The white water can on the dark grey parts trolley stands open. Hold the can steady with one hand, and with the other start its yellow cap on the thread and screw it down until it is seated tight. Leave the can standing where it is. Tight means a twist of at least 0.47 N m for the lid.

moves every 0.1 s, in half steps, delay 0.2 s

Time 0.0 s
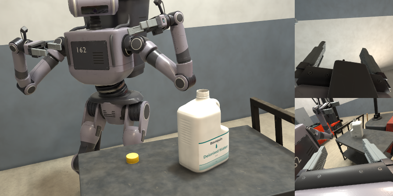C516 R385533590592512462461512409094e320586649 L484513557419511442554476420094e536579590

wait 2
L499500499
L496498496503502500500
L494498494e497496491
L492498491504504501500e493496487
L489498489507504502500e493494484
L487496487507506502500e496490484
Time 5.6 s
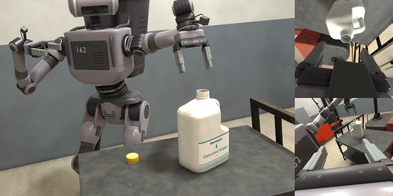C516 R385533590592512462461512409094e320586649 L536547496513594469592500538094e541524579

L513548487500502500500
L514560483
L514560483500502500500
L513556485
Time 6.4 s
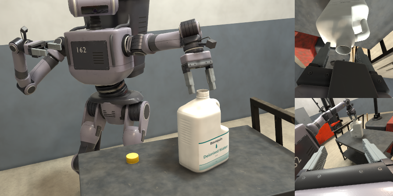C516 R385533590592512462461512409094e320586649 L541566491513594469593500537070e542528579

L500508497
hold
L500500500
L500500500500502500460
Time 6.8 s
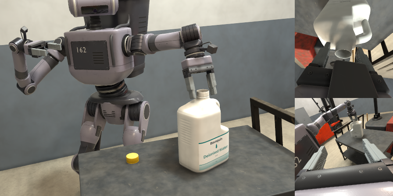C516 R385533590592512462461512409094e320586649 L541569490513594469593500537070e542529578

L500500500500502500460
L500500500500500500460
hold
L500500500500500500460
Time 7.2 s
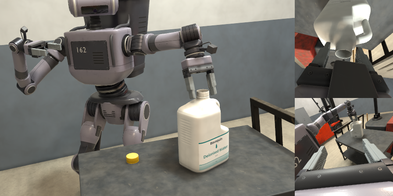C516 R385533590592512462461512409094e320586649 L541569490513594468593500536070e542529578

L500500500500500500490
L500498500500500500490
L500488500500500500490
L500476500
L500464500
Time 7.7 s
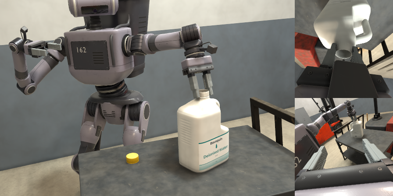C516 R385533590592512462461512409094e320586649 L541569490512594468593500536040e542529578

L497454500
L493460501
hold
L497474506
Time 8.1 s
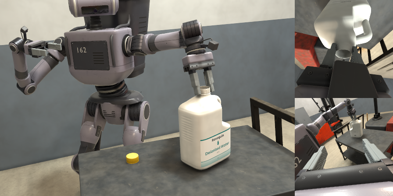C516 R386533590592513462461512409094e320586649 L542566489513594470593499536040e541528577

L497472506
hold
R499502501500500500460
R504510493499502501460 L491484503497498500500e500492500
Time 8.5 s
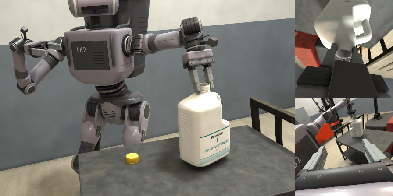C516 R386533590592513462461512409094e320586649 L542563490513594469593499536040e541528577

R510518485500506503460 L486480505499496499500e499492501
R519528473501510504500 L474474508499494499500e497492500
R523536466500512506485 L462474509499492501500e496490499
R525540462498514507500 L449472510499488501500e493490496
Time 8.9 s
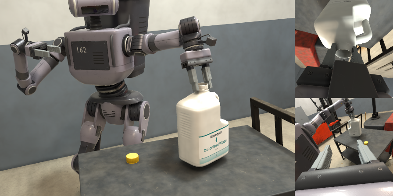C516 R388536587590514459458512410055e321586648 L540563490514594469592499539040e541527578

R523538461500514506500 L440472513497484500500e490490490
R523538461500514506500 L429474516497480500500e486486488
R526540461501514507500 L418478518497478500500e480484483
R525538462501512507500 L406480518499476501500e472482477
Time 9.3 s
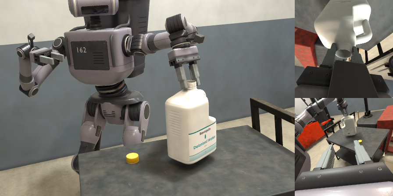C516 R394544578585518451449510415052e324588647 L529560491517594470587500548040e539525576

R523538461500514506500 L403484521500474500500e465482473
R525540459498514507500 L403486521499472499500e459478472
R526540461498512507500 L403486521499472499500e454474472
R525536462500512506500 L404484518497474500500e450478471
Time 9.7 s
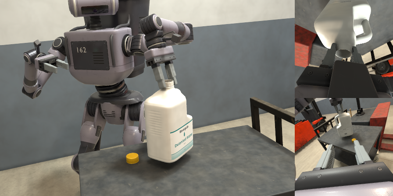C516 R400553568579523443440507420052e329591644 L509560495522594475576500564040e534522572

R525538462500514506500 L402484520497474500500e442478469
R525538462500512506500 L403486521499474499500e437480469
R526538464500512506500 L403486521499472499500e431482472
R526538464500512506500 L402486520499472499500e423484472
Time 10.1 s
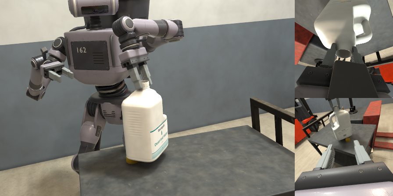C516 R406562559572527436433504426052e335593641 L488559498526594479562500579040e523518565

R527538462500510506500 L401484518497472500500e420482477
R526538464501508504500 L402484520497474500500e421488482
R526538464500508503500 L405486520497474497500e414490486
R527538465500506503500 L408486520497474497500e411494489
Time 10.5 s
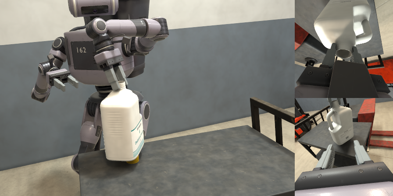C516 R412571551566530431427501431052e342595638 L467559501530594486543500590040e507515559

R527536468 L413486517497476500500e417496494
R523528475 L425490514497480500500e425498500
R517520483 L438496513499484499500e432502502
R509510492 L450502512499486496500e445508503
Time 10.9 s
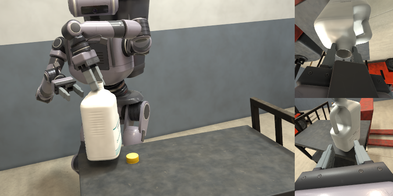C516 R418579543563531429425500434052e349597636 L448560505532594492525500597040e488515555

L460508511499490499500e458508502
L473514507497494500500e476510501
L484516507499496499500e484508501
L494514506e492506500
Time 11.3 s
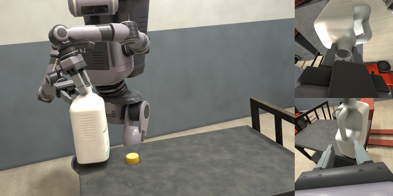C516 R419581541563531429425500434052e351597635 L438564507533594495516500599040e476517555

L499510504e497506500
L500504503e500504500
L499498501
L497496503
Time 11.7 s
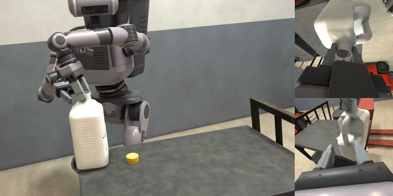C516 R419581541563531429425500434052e351597635 L437569507534594496514499599040e475520555

hold
hold
hold
hold
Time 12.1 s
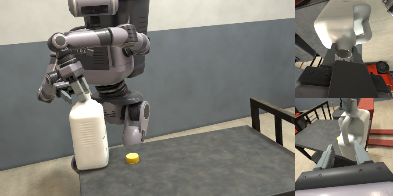C516 R419581541563531429425500434052e351597635 L437569507534594496514499599040e475520555

hold
hold
L500508503500500500531
hold
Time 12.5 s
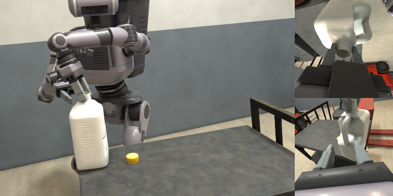C516 R419581541563531429425500434052e351597635 L437569507534594496514499599040e475520555

hold
R500500500
L499506501499500499500
hold
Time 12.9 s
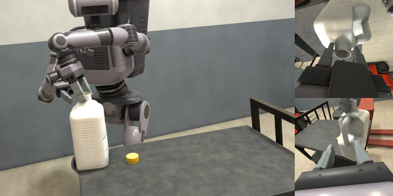C516 R419581541563531429425500434052e351597635 L437570507533594496514499599067e475520555

R507502493 L500494500
R519508476 L497476500
R533514460 L500452500500498503500
R543518444 L506428497501498507500
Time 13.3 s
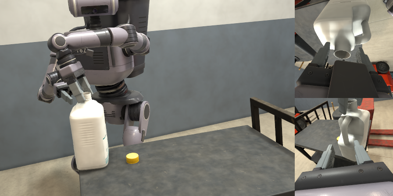C516 R420581540563531429425500434052e352597635 L436569507534594495514500599071e475520555

R546520441 L531434492503496511500
R540518450 L565466487503496514500
R535516458 L591492482503494517500
R529514467 L595502480503494517500
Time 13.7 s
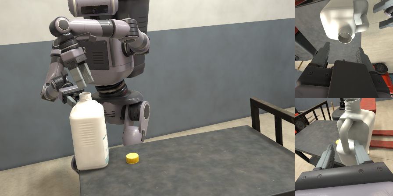C516 R430585529563531429425500434052e359593627 L441556506528596497512500599071e477515556

R522510473 L592506480503496517500e592506509
R517508480 L592510480503496517500e583506511
R511506489500502500460 L589524483501494516500
R504502496500502500460 L579544484501494516500
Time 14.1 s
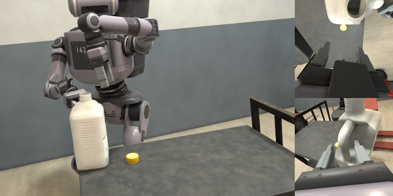C516 R435588522563531429425500434052e366589622 L461557502516599499509500600071e497515556

R499502499500500500460 L560566487501496516500
R499500499500500500460 L538582491501496516500
R501500501500500500476 L518596496501494510500
L506598500501496504500
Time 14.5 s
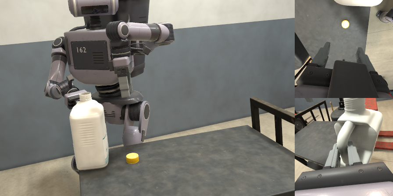C516 R436589521563531429425500434024e367588621 L476568499504600500505500600071e512521559

L497600503501496501500
L494600503499494501500
L491598503499494501500
L487598504500496500500
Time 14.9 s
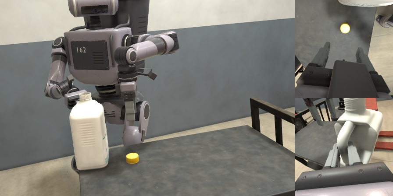C516 R436589521563531428425500434024e367588622 L478589499500600501501499600071e517530559

L484586504500496500500
L489568503
L493540501
L496518501
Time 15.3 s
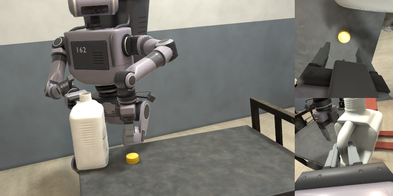C516 R436589521563531428425500434024e367588622 L475609499500600500497500600071e515538558

hold
hold
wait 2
L501516501500500500494
L503536500
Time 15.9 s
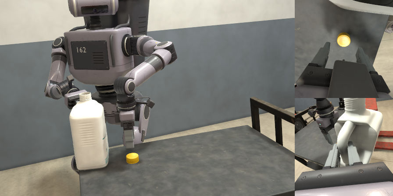C516 R436589521563531428425500434024e367588622 L474613499500600500497500600071e514541557

L503552500
L503558500e486518497
L501552501
L501542501
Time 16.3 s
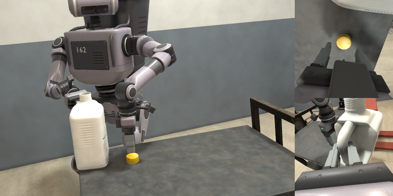C516 R436589521562531428425500434024e367588622 L475620499500600500497500600065e512544557

L500530500
L500518500
L500508500
hold
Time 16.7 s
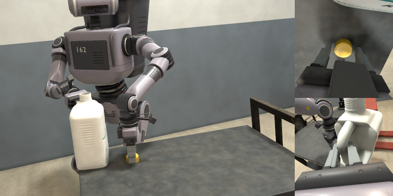C516 R436589521562531428425500434024e367588622 L475629499500600500497500600065e510547557

hold
L500500500500500500460
L500500500500500500460
L500500500500500500460
hold
L500500500500500500460
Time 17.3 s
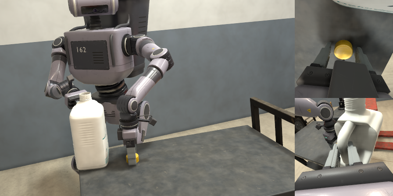C516 R436589521562531428425500434024e367588622 L475630499500600500497500600065e510548557

L500500500500500500490
L500496500500500500490
L500476500500498500490
L499450499
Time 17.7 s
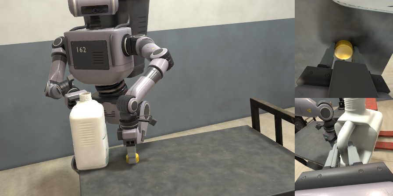C516 R436589521562531428425500434024e367588622 L475630499500600500497500600046e509548557

L497424500500498500500
L496404501500496500500
L496396501500496500500
L496398501500496500500
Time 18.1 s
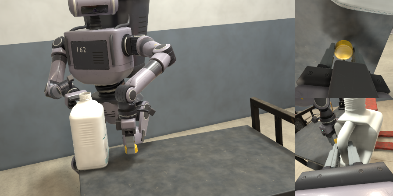C516 R436589521562531428425500434024e367588622 L474618499500600500495500600046e512543557

R500500500 L496398499501496499500
L496398499501496499500
L496398499500496500500
L496396499500496500500
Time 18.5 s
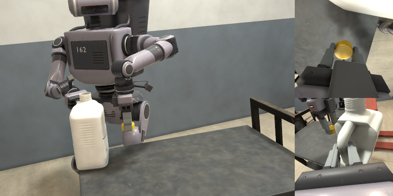C516 R436589521562531428425500434024e367588622 L473595499500600500492500600046e515534558

L497398500
L493398501500496500500e484456501
L482400501500494500500e473452501
L467404504500494500500
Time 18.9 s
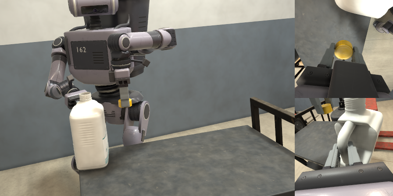C516 R436589521563531428425500434024e367588622 L473572500500600500490500600046e515526559

L446424508501492499500
L423444510500490500500
L406468513499490499500
L399486517499490499500
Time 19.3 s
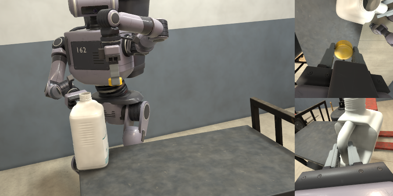C516 R436589521562531428425500434024e367588622 L464554501500600500485500599046e507517558

L399498517500490500500
L402500514500490503500
L416500511499492501500
L442500509499494501500
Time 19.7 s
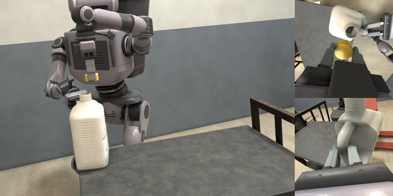C516 R436589521562531428425500434024e367588622 L442551504501600500477500597046e491513556

L469500505
hold
hold
hold
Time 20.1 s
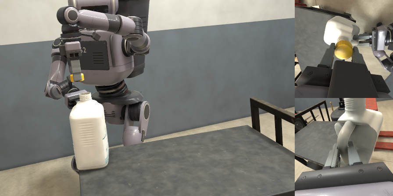C516 R436589521563531428425500434024e367588622 L431551506500600500474500596046e481513556

hold
L510514502499500504500
L520528503498500510500
L527538505497500514500
L525540509497500517500
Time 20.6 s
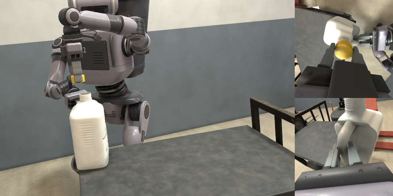C516 R436589521563531428425500434024e367588621 L433553506498600499474500596046e483514556

L518538507497500514500
L508534503500500508500
L501528501500500503500
L500518500
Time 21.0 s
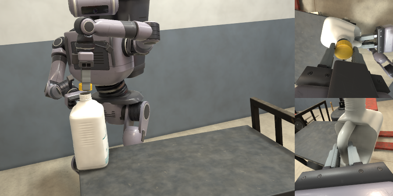C516 R436589521563531428425500434024e367588622 L437561507487599496473500596046e498518555

L494510497
L487510496
L487512496504502490500
L492514497506502480500
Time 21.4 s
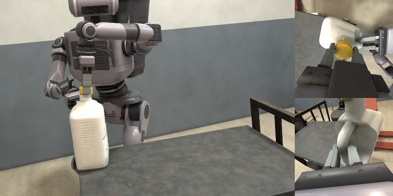C516 R436589521563531428425500434024e367588621 L437563507487599496473501596046e500520555

L496518499505502482500
L500518500506502489500
L503518500506500494500
L500518500
